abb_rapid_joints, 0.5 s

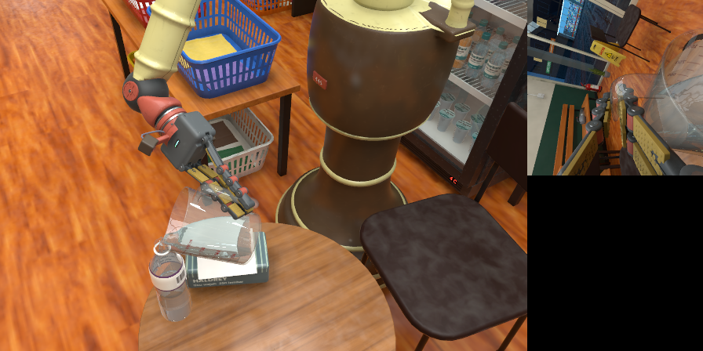R joints -10 57 14 76 76 75 100, 631 374 920, -23 91 -34, 45 -21 -87, 8. Torso joints 264. Camera 859 843 1503, -36 -62 -70, -87 49 1
MoveAbsJ [-10.3,57.2,14.3,76.4,76.0,75.0,100.1], vmax, fine, tool0;
g_MoveTo 8.4;
Set_torso [264.4];

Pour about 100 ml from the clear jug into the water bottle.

MoveAbsJ [-10.1,57.4,14.1,76.0,75.9,75.6,100.8], vmax, fine, tool0;
g_MoveTo 0.0;
